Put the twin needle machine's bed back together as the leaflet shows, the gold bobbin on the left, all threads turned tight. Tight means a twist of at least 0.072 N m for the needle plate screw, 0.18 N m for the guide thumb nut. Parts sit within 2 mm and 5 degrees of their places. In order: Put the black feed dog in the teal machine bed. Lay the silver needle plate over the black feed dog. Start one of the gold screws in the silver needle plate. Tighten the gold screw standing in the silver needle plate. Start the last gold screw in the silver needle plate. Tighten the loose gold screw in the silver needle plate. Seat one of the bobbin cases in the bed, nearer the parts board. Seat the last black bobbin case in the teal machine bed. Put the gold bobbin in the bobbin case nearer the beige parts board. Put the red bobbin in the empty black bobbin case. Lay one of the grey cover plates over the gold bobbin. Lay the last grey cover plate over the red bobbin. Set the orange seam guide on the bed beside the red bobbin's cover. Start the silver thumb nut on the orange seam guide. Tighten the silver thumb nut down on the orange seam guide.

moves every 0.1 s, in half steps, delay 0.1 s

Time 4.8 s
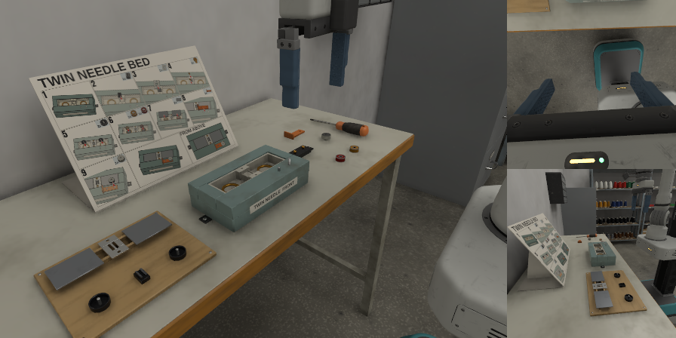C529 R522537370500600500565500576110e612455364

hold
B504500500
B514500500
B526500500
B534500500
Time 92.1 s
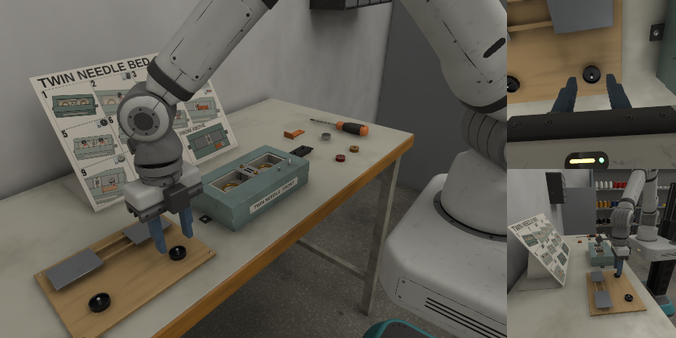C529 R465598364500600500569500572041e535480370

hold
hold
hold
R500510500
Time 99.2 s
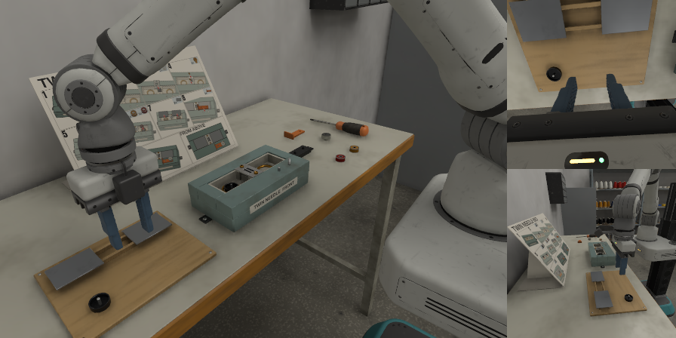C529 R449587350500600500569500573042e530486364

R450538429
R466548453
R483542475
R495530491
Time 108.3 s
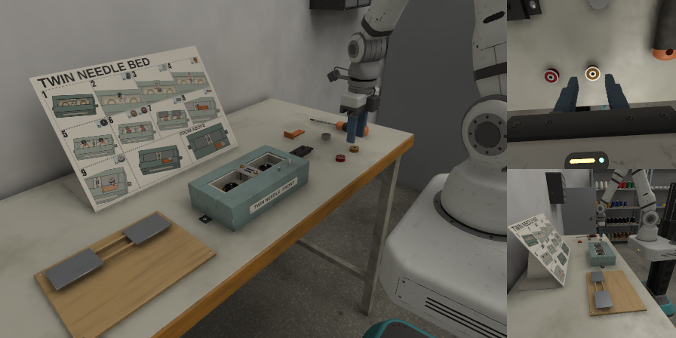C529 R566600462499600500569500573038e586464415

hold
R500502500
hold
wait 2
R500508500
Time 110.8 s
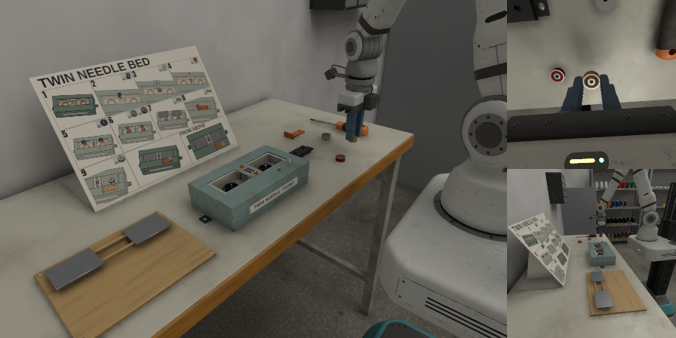C529 R561592459500600500569500573024e587460405

R420462443
R416474438
R414484437
R412490437
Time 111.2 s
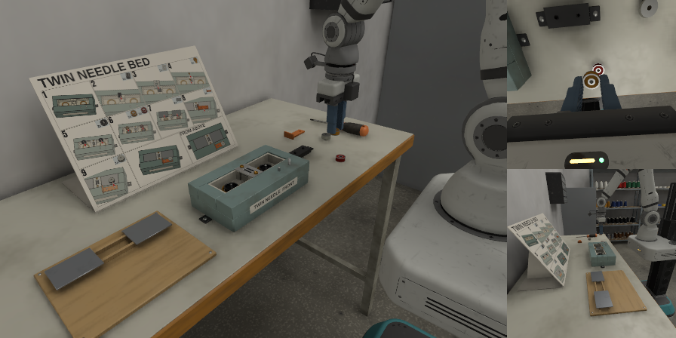C529 R544585446500600501569499573024e584459396

R412496437
R412500437
R412502437
R412500437
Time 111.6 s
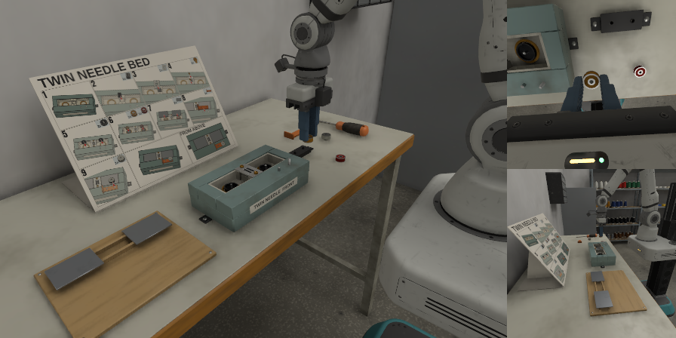C529 R526584433500600501569499573024e577459394

R410502435
R410502435
R412502437
R412502437
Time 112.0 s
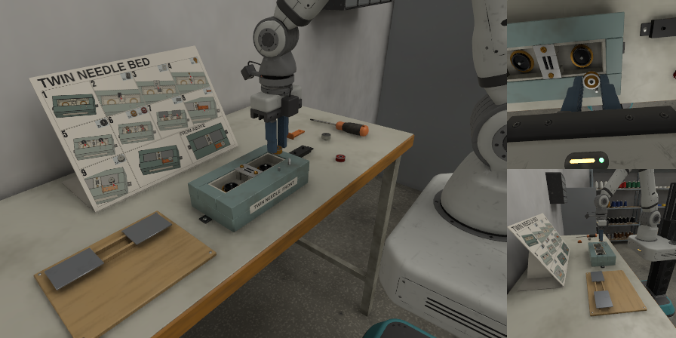C529 R507584419500600501569500573024e567462391

R414504437
R418510441
R442526458
R465538475
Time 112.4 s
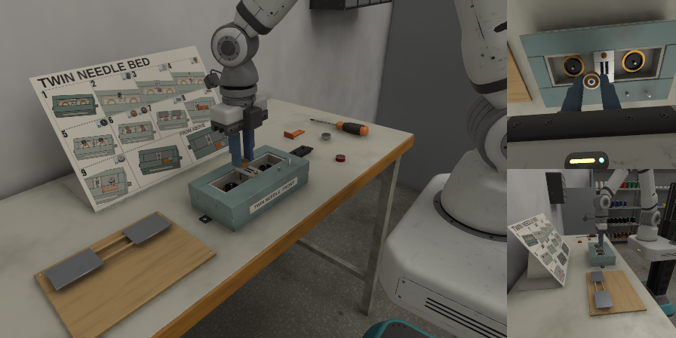C529 R489585406500600500569500573024e556467388

R485534489
R496522498
hold
R500502500
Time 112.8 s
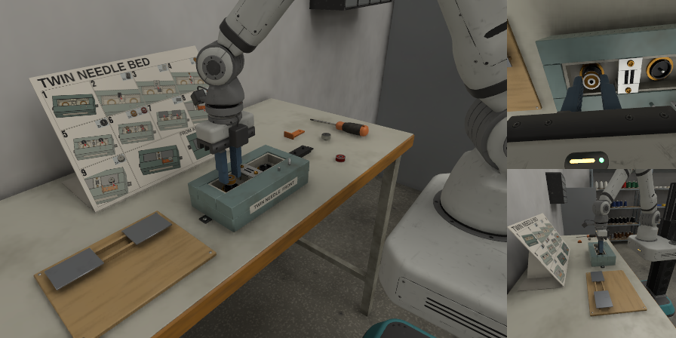C529 R486591404500600500569500573024e552469389

hold
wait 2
R501500501
R501502499
R501504499
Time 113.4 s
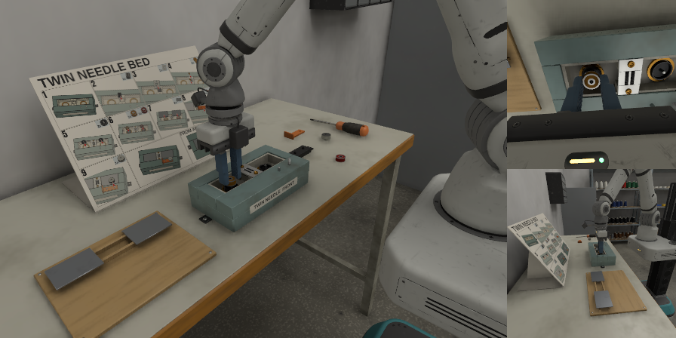C529 R486591404500600500569500573024e552469389

R500504500
R500506500
R500506500
R500506500
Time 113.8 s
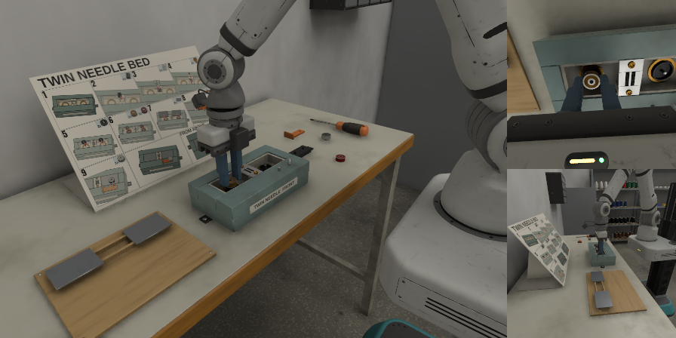C529 R486593404500600500569500573024e551469389

R500506500
R500508500
R501508499
R501506499
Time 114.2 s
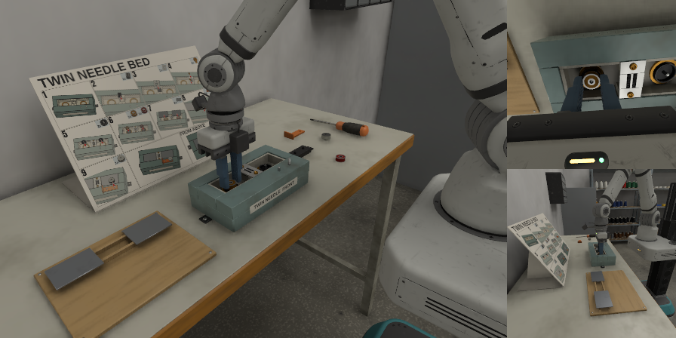C529 R486594404500600500569500573024e550470389

R500506500
hold
hold
R500502500500500500510
R500502500500500500506
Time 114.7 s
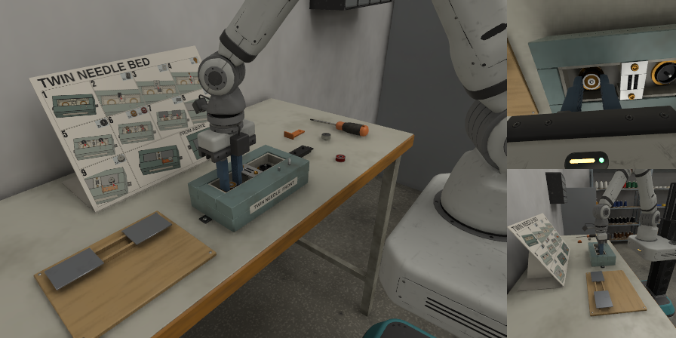C529 R486595404500600500569500573024e550470389

hold
hold
R500498500
R500486500
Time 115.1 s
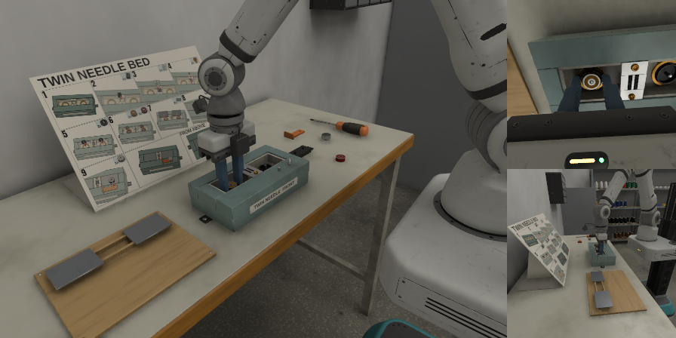C529 R486595404500600500569500573030e550470389

R503472503
R515458511
R530452522
R554466537
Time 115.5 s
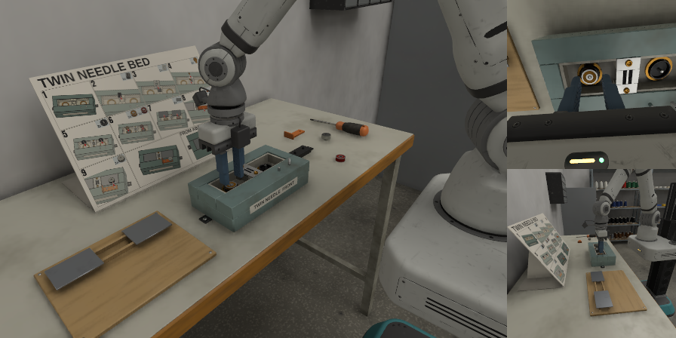C529 R488589405500600500569500573030e556467389

R578486551500500500508
R586498557
R586500557
R584500559
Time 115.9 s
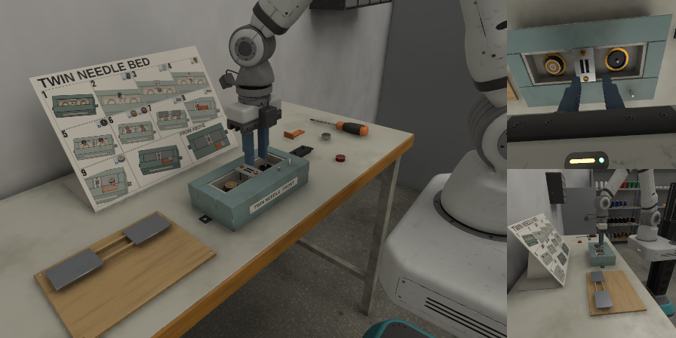C529 R504586416499600500569501573038e568462392

R587500559
R587500559
R586498557
R584500559
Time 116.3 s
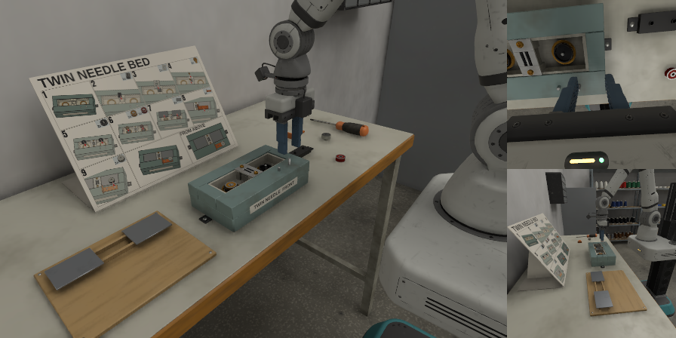C529 R523586429499600500569501573038e578459394

R584504559
R586510557
R583518557
R576534553
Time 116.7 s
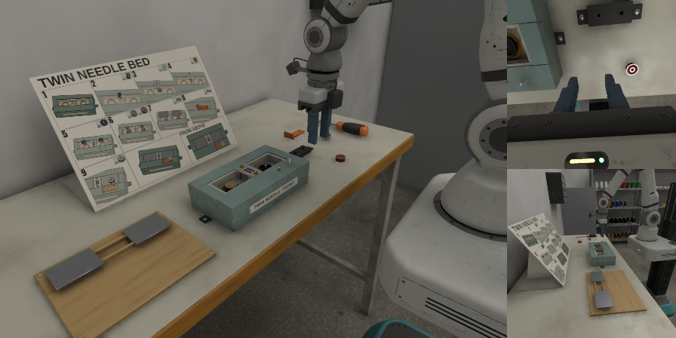C529 R541587441499600500569501573038e584459397

R565548546
R544552531
R523550517
R508536506
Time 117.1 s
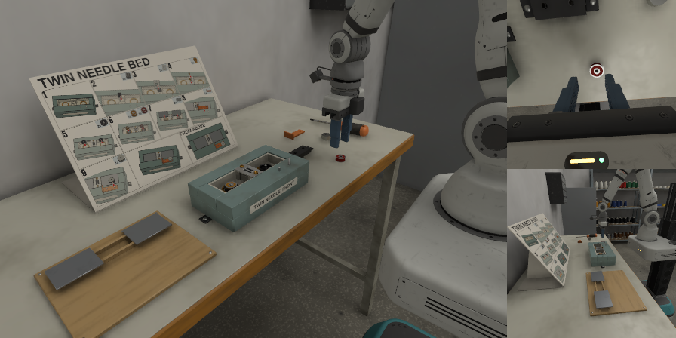C529 R553597449499600500569501573038e582462407

R504522502
hold
R500502500
hold
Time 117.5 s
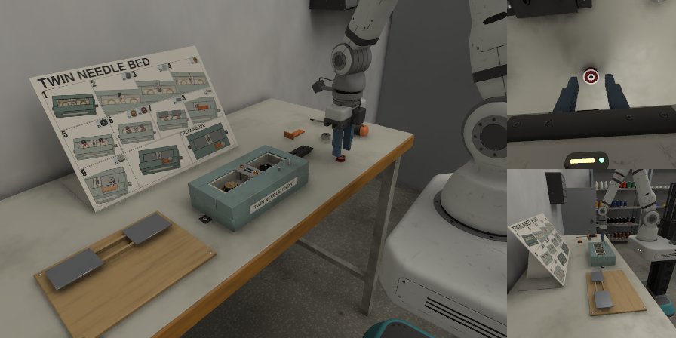C529 R554601450500600500569500573038e580463410

hold
hold
R499510501
R497518500
R497518500
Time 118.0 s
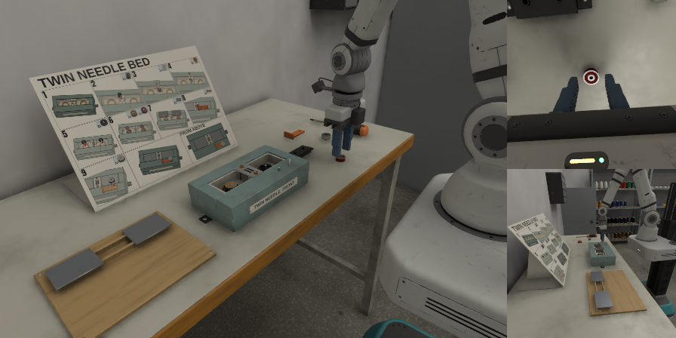C529 R554602450500600500569500573038e579464411

R500512500
hold
hold
R500500500500500500462
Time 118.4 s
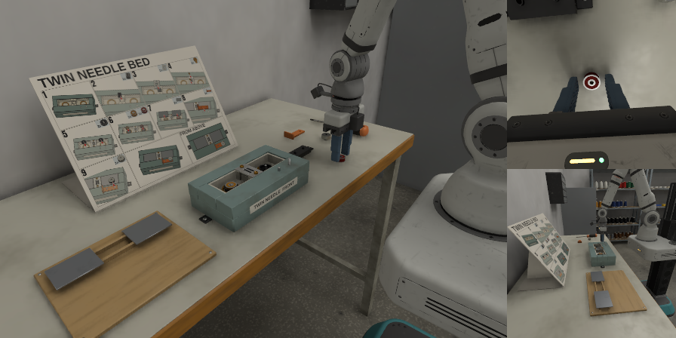C529 R554605450500600500569500573038e578465413

hold
hold
hold
hold
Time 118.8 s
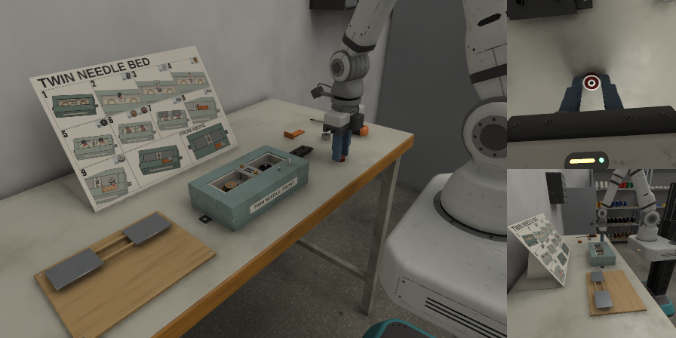C529 R554605450500600500569500573024e578465413

hold
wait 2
R500486500
R499468499
R492448494
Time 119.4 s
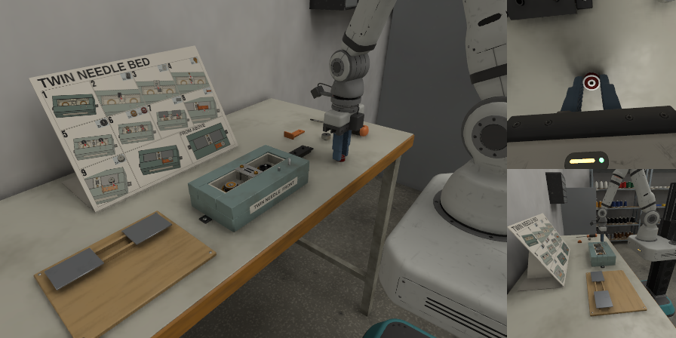C529 R553603450500600500569500573024e580463410

R481436488
R460432479
R441438470
R424456460
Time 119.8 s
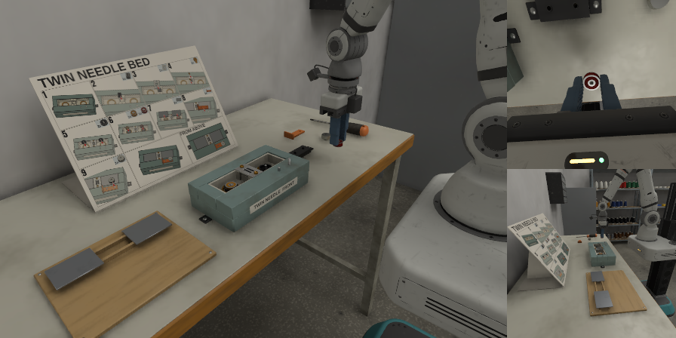C529 R547589447500600500569500573024e584459398

R415472455
R411486454
R409496452
R409500452
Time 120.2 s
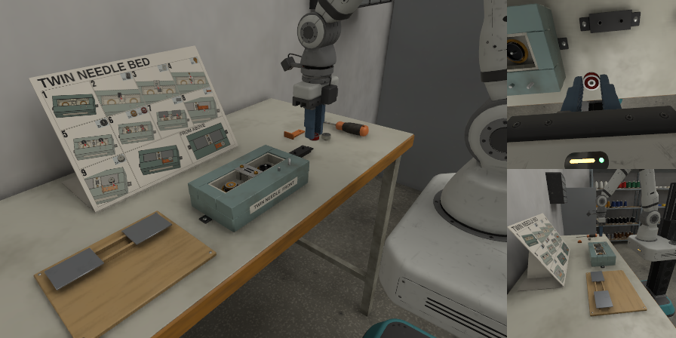C529 R529584437500600500569500573024e578459395

R411502454
R413508454
R420514459
R445526471
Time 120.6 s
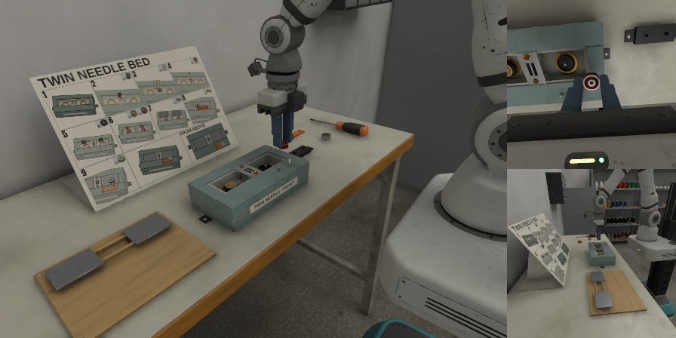C529 R510584427500600500569500573024e568462394

R471536486
R489532494
R496522498
hold
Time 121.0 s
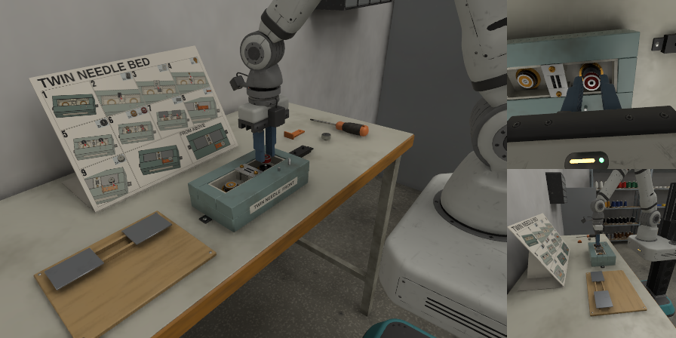C529 R504591424500600500569500573024e562465396

hold
hold
R501500499
hold
hold
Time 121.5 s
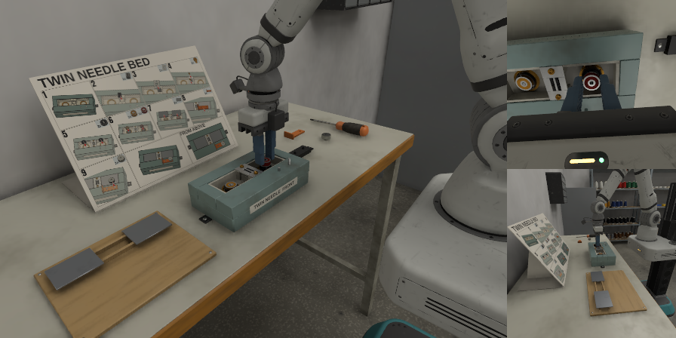C529 R505591424500600500569500573024e562465396

hold
R500502500
hold
R500504500
R500504500
R500506500
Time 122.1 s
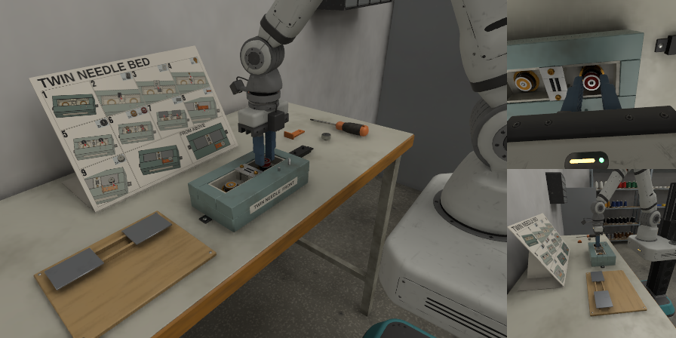C529 R505592424500600500569500573024e561466396

R500506500
R500506500
R500506500
R501506501
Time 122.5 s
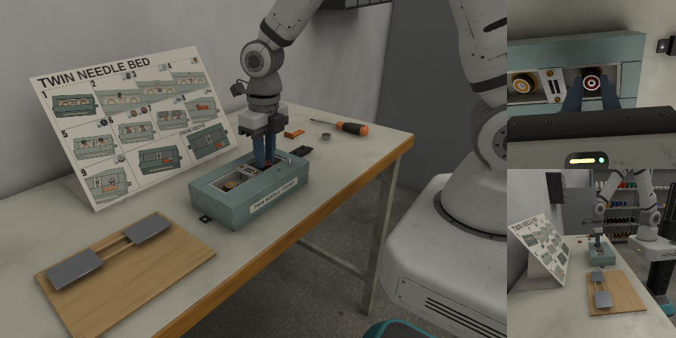C529 R504594424500600500569500573024e560466397

R501506501
R500506500
R500506500
R500504500
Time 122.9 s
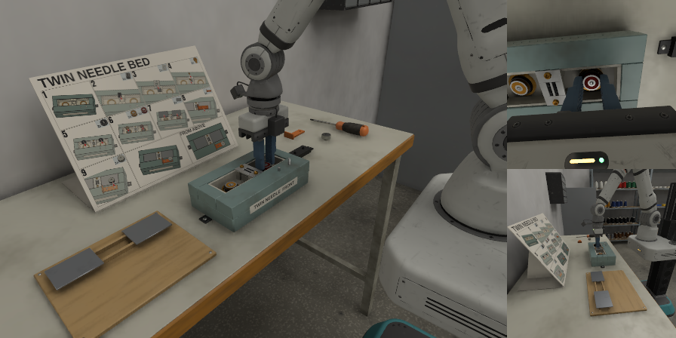C529 R504595424500600500569500573024e559467397

hold
hold
R500502500500500500510
R500502500500500500506
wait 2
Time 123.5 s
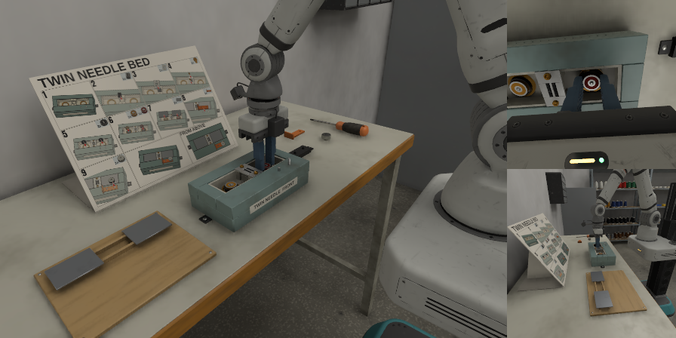C529 R504595424500600500569500573030e559467397

R501494499
R501480499
R492462494500492500500
R477450483500478500500
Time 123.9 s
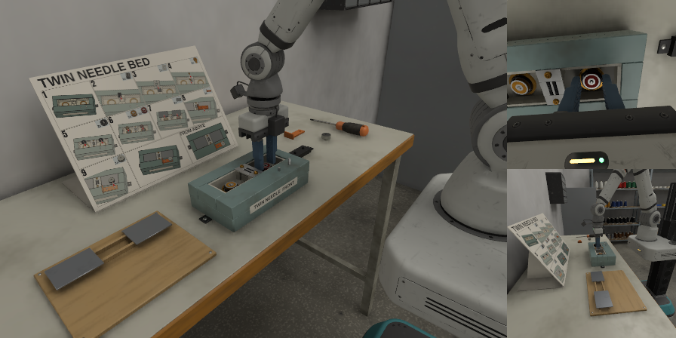C529 R505592424500600500568500573030e562465396

R457458466500464500500
R435480451500454500500
R420496440500450500538
R414500437500448500500
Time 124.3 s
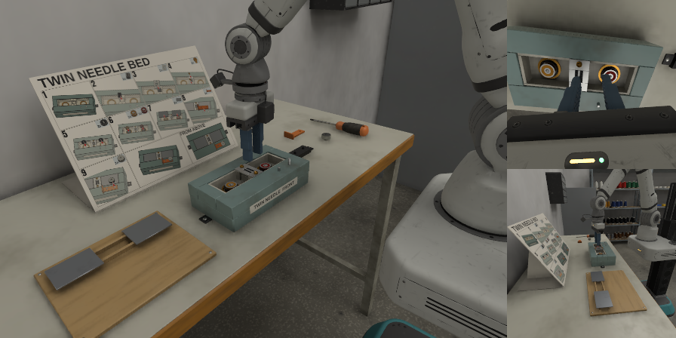C529 R494586415500600500545500589030e558466391

R416500436500446500500
R416500436500446500500
R416502436499448501500
R417500437499448501500
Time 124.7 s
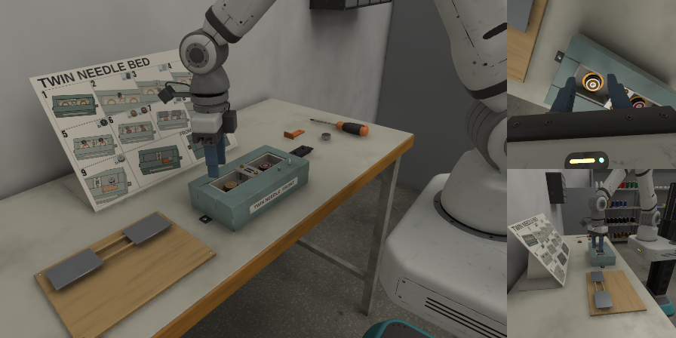C529 R475586401500600501507499600053e546472387

R417500437500448500500
R417502437500448500500
R421514439499448501500
R430532445499448501500
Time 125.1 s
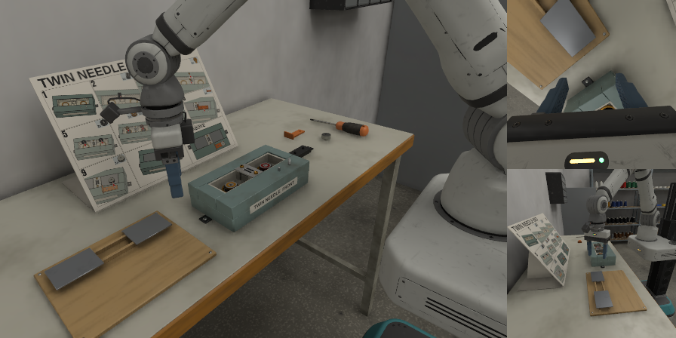C529 R457586388500600500468500595068e535481381

R446546457499448501500
R467552475500448500500
R486544491501456501500
R497528497500472503500
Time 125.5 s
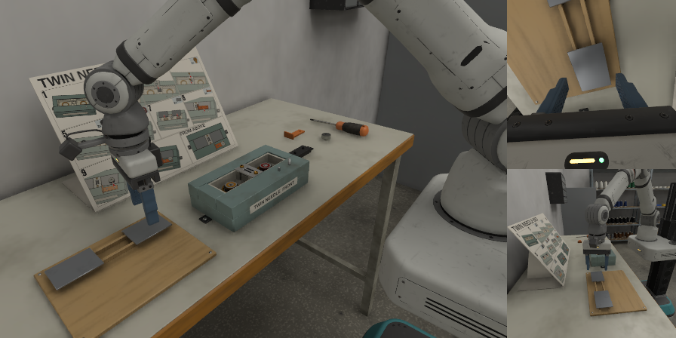C529 R447596380501600500434500575068e526489378

R500514500499486501500
hold
hold
hold
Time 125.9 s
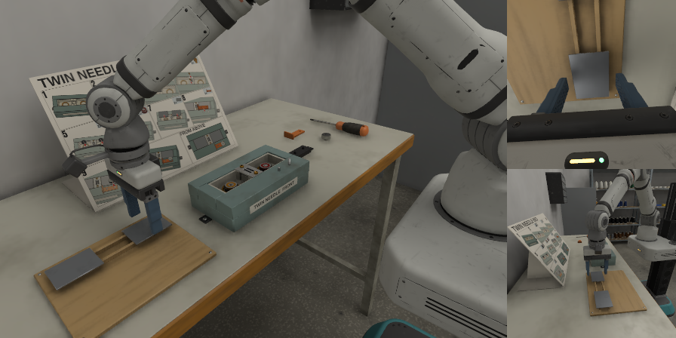C529 R447599380500600500427500569068e525490378

hold
hold
R501508499
R501514499
R501516499
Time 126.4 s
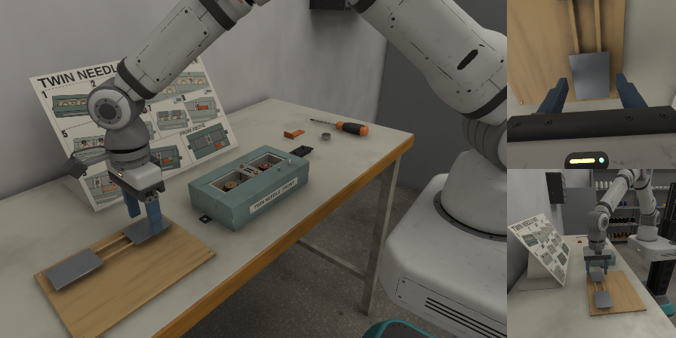C529 R447600380500600500427500569068e525491378

R500512500
hold
hold
R500500500500500500460
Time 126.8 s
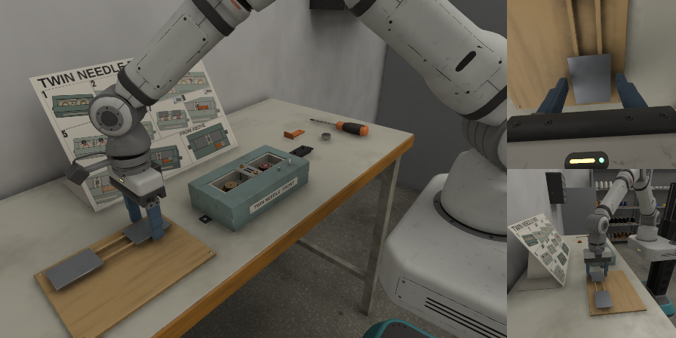C529 R447602380500600500427500569068e524491378

R501500499500500500460
R501500499500500500460
R500498500500500500460
R500498500500500500460
R500498500500500500490
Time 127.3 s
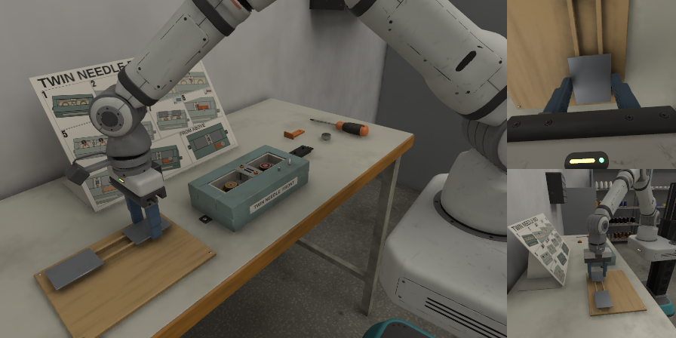C529 R447602380500600500427500569056e524491378

R500498500500500500490
R500498500500500500490
R500500500
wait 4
R500482500
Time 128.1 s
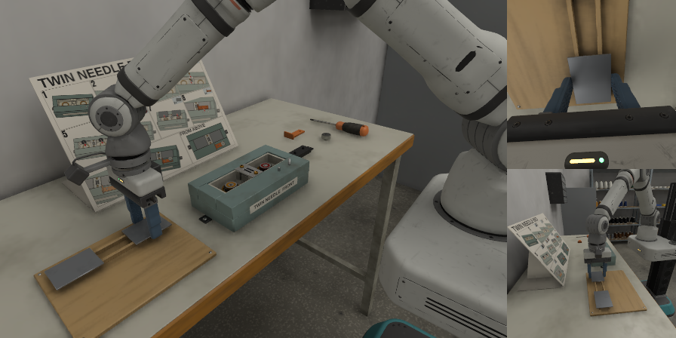C529 R447602380500600500427500569055e524492378

R504464502
R516442509
R534432520
R559438536
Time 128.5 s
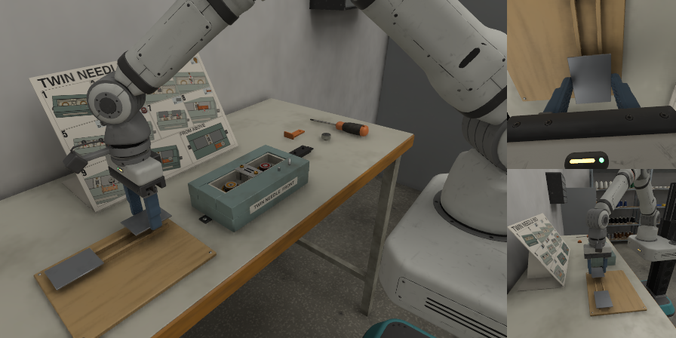C529 R449593381500600500427500569055e530485379

R579458550
R590478556
R594492558
R594498558
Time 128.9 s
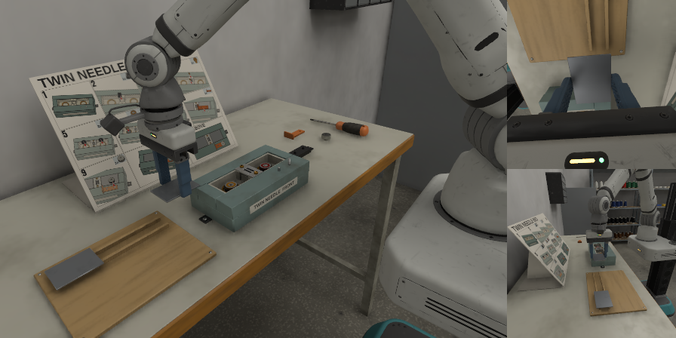C529 R467586392500600500427500569055e544473384

R589502555
R572512545
R551522533
R526524517
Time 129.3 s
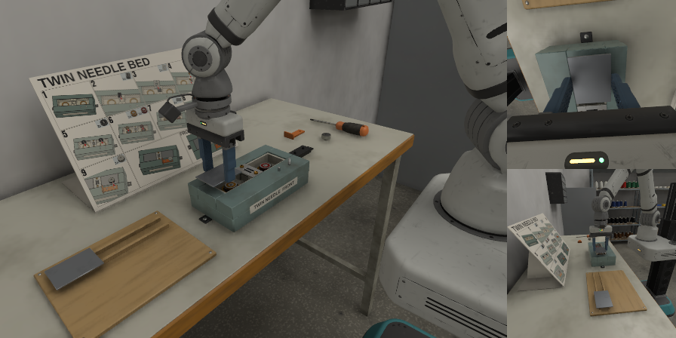C529 R484587403500600500427500569055e553468388

R510520505
hold
hold
hold
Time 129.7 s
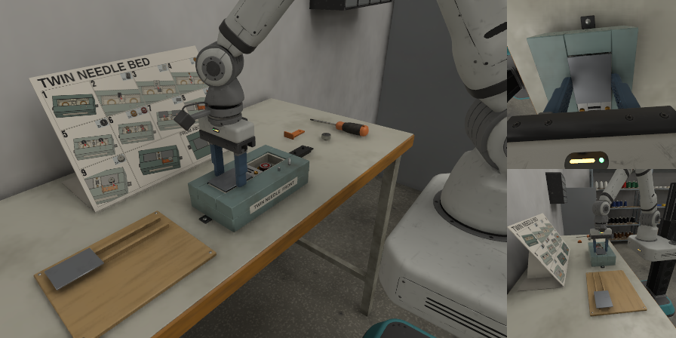C529 R486591404500600500427500569055e552469388

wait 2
R500500500
R501502501
hold
R500502500500500500510
